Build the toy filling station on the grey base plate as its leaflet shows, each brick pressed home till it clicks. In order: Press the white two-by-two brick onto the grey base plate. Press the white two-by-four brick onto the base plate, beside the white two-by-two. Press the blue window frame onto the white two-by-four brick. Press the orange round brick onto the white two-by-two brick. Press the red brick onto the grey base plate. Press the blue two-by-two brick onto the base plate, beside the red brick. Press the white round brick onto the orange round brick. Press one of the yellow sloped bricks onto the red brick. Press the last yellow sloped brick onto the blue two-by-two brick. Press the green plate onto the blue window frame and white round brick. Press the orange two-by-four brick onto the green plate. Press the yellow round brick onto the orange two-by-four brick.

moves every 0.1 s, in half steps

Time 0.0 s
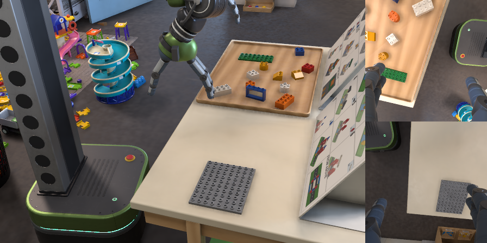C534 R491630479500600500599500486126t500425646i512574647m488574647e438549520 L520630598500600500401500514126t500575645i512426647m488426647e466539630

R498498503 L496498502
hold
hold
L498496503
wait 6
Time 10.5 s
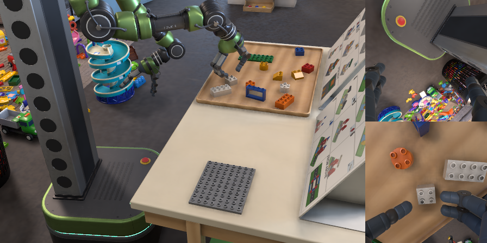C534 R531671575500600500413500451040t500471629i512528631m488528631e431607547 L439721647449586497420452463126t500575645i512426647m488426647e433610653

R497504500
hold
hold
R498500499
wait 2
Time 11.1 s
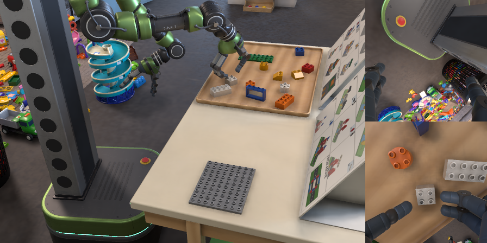C534 R531672575500600500413500451040t500471629i512528631m488528631e431607547 L439721648449586497420452463126t500575645i512426647m488426647e433610652

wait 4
R500500500
hold
hold
hold
R496510499t500504500i500496500m500496500
R495520496498498499500t500505500i500495500m500495500
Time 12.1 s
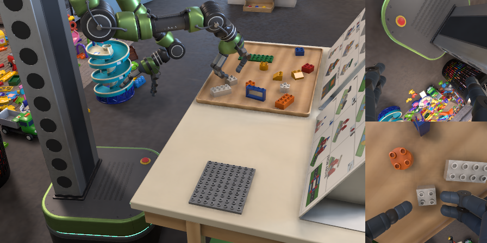C534 R531672575500600500413500451039t500472629i512528631m488528631e432607547 L439721648449586497420452463126t500575645i512426647m488426647e433610653

R495524496i500495500m500495500
R497520498t500505500i500495500m500495500
R497512500500500500500t500505500i500495500m500495500
Rt500505500i500495500m500495500
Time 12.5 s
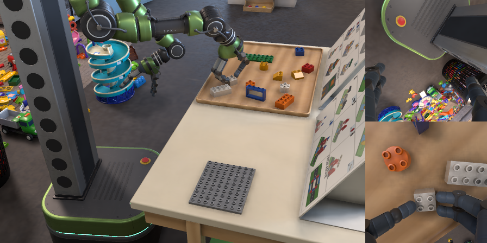C534 R531676574500600500413500451026t500478629i512521631m488521631e432607547 L439721647449586497420452463126t500575645i512426647m488426647e433610653

Rt500505500i500495500m500495500
Rt500501500i500499500m500499500
R498500499t500502499i500498499m500498499
Rt500502498i500498498
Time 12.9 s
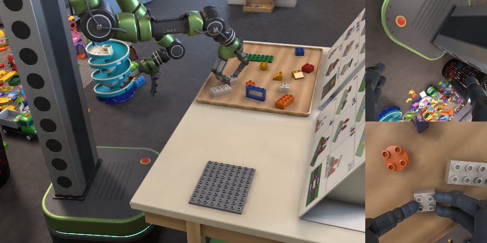C534 R531676574500600500413500451022t500481629i512520631m488520631e432607547 L439721647450586497420452463126t500575645i512426647m488426647e433610653

Rt500503498i500496498m500497498
Rt500504499m500496499
Rt500504499
Rt500505498i500495498m500495498
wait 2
R500474500t500506497i500494497m500494497
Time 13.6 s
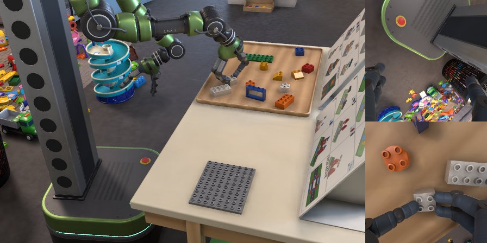C534 R531676574500600500413500451021t500481629i512519631m488519631e432607547 L439721648450586497420452463126t500575645i512426647m488426647e433610653

R500450497t500507496
R498436482500502500500t500508496i500493497m500493497
R493440458500506500500
R489458420500514500500t500509496
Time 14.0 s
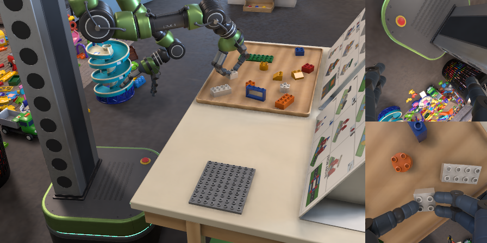C534 R531668572500600500412500452021t500481629i512519630m488519631e430608547 L439721648449586497420452463126t500575645i512426647m488426647e433610652

R485474385500520500500t500509495i500492497m500492497
R483486357500526500500
R482490344500528500500
R481494338500528500500
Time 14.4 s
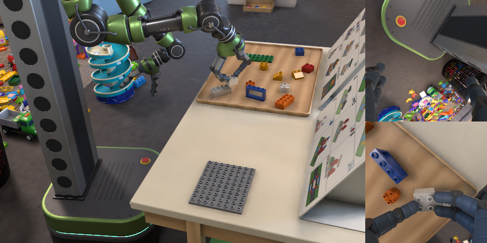C534 R529664551500600500407500464021t500481629i512519631m488519631e425609543 L439721647449586497420452463126t500575645i512426647m488426647e433610652

R480494337498528499500
R480498337498528499500
R480498337498528499500
R481500338498528499500
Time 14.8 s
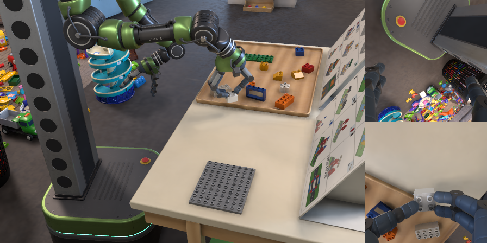C534 R526664524501600501402501479021t500481629i512519631m488519631e424609539 L439721647449586497420452463126t500575645i512426647m488426647e433610653

R481502338497528500500
R481504338497528500500
R481506338498528499500
R481506338498528499500
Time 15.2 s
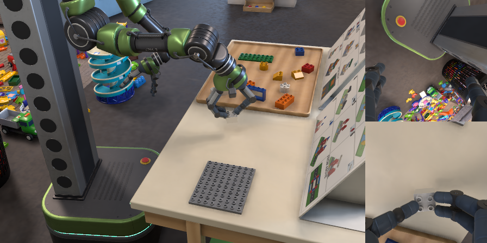C534 R523665497501600500400501495021t500481629i512519631m488519631e427608534 L439721647450586497420452463126t500575645i512426647m488426647e433610653

R479508339498530499500
R480510340498530499500
R481512338497528500500
R481514338497528500500
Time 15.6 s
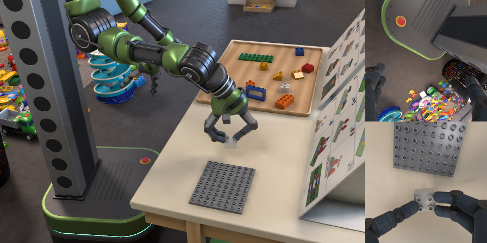C534 R520667471501600500401501511021t500481629i512519631m488519631e433605525 L439721647450586497420452463126t500575645i512426647m488426647e433610653

R480514340498528499500
R481516343498528499500
R482516351498526499500
R483512377497522500500
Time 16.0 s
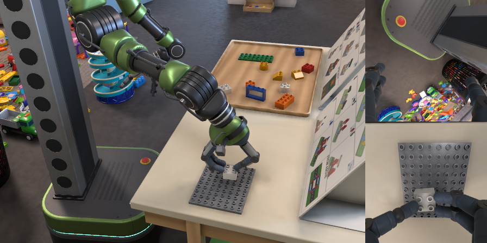C534 R518670444502600500404502527021t500481629i512519631m488519631e440599510 L439721647450586497420452463126t500575645i512426647m488426647e433610653

R487510409497516500500
R492508447498510499500
R496508475
hold
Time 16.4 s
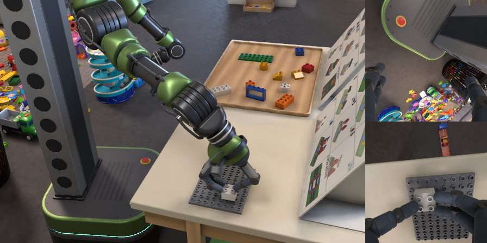C534 R516672432502600499406502534021t500481629i512519631m488519631e444594502 L439721647450586497420452463126t500575645i512426647m488426647e433610652

R498502499
R499500502
hold
hold
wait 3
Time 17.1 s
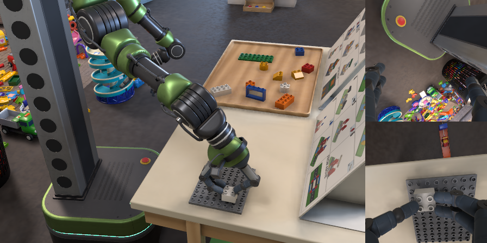C534 R516673432502600499406502534021t500481629i512519631m488519631e444593502 L439721647449586497420452463126t500575645i512426647m488426647e433610652

R499496504
hold
hold
R498498503
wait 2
R502502501
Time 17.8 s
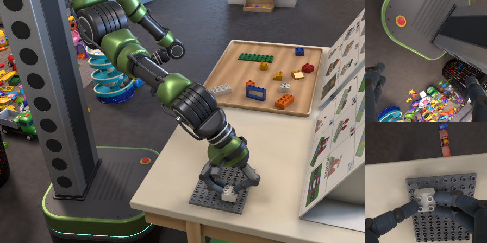C534 R516672432502600499406502534021t500481629i512519631m488519631e444594502 L439721647450586497420452463126t500575645i512426647m488426647e433610652

R503506502
R503508502
hold
R500500500500502500500
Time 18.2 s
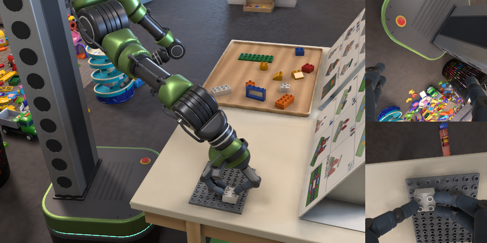C534 R517674432502600499406502534021t500481629i512519631m488519631e445593501 L439721647449586497420452463126t500575645i512426647m488426647e433610652

hold
hold
R499498502
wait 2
R499500502501498498500
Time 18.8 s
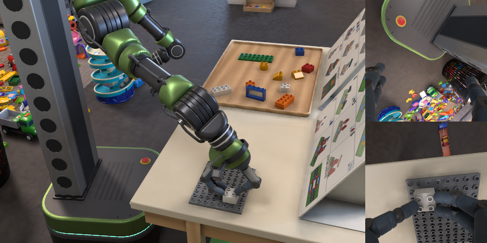C534 R517674432502600499406502535021t500481629i512519631m488519631e445593501 L439721647450586497420452463126t500575645i512426647m488426647e433610652

R499502502
R499504502
R499508502
R498516503
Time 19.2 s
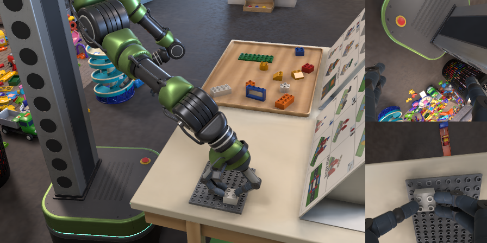C534 R517675432502600500406502534021t500481629i512519631m488519631e445592501 L439721647450586497420452463126t500575645i512426647m488426647e433610652

R494526505
R493534507 L500500500
R493536507
R493536507
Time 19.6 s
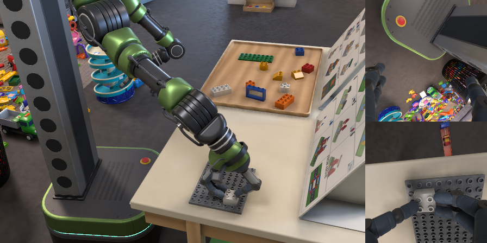C534 R517676432503600499406503534022t500481628i512519630m488519630e446591500 L439721648450586497420452463126t500575645i512426647m488426647e434609653

R493532507
R494518505
R496504505
R498500503
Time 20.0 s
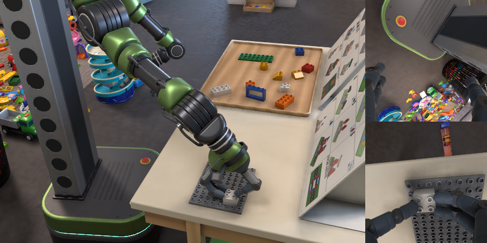C534 R517676432503600499406503534022t500481627i512519630m488519630e446592500 L439721648450586497420452463126t500575645i512426647m488426647e434610653

R498498503
hold
hold
hold
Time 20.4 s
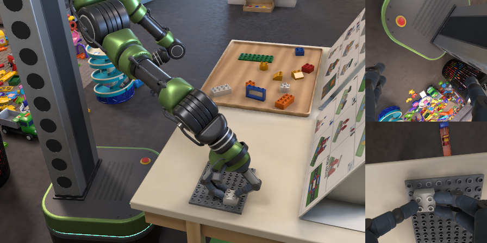C534 R517676432502600500406502534021t500481628i512519630m488519631e446592500 L439721647450586497420452463126t500575645i512426647m488426647e433610652

Rt500508496i500494497m500494497
R498498503t500503499i500498499m500498499
Rt500499500i500501500m500501500
R498492503t500498500i500502500m500502500
R498474503t500496500i500504500m500504500
R499454509498496499500t500494500i500506500m500507500
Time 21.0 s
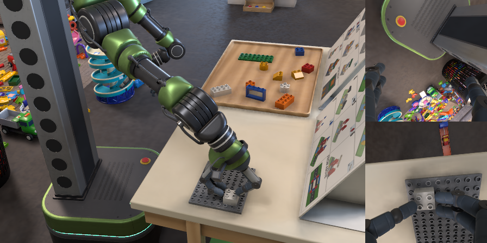C534 R517674433502600500406502534026t500478628i512521630m488521631e445593501 L439721647449586497420452463126t500575645i512426647m488426647e433610652

R501450540500480500500t500493501i500507500m500507500
R501460577500460500500
R503472618500440500500m500503500
R503480646500426500500t500498501
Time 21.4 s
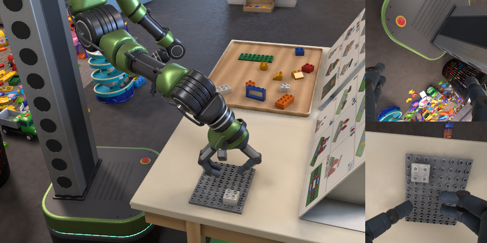C534 R517668445502600500401502511038t500472629i512527631m488527631e441598508 L439721647450586497420452463126t500575645i512426647m488426647e433610652

R504484661500418500500
R504486668502414501500
R504490668502412501500
R506492670502412501500
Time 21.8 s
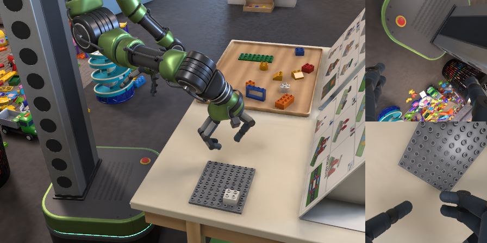C534 R518666472502600500407502464039t500471630i512527631m488528631e435604520 L439721647449586497420452463126t500575645i512426647m488426647e434610653

R504496671502412501500
R504498671502412501500
R503500670502412501500
R503502670500412500500
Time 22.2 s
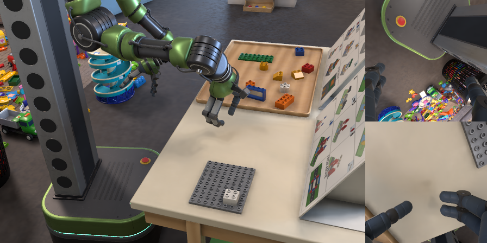C534 R519666500501600500436501423039t500471630i512527631m488528631e433606528 L439721647449586497420452463126t500575645i512426647m488426647e434610652

R504506671500412500500
R504510671502412501500
R506510670502412501500
R504512668502412501500
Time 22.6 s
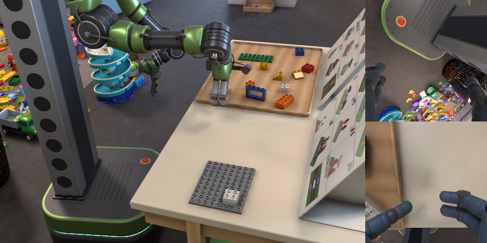C534 R520667528500600500480500402039t500471630i512527631m488528631e433607535 L439721647449586497420452463126t500575645i512426647m488426647e434610652

R505516667502414501500
R504516658502418501500
R503514633502432501500
R500512602500448500500
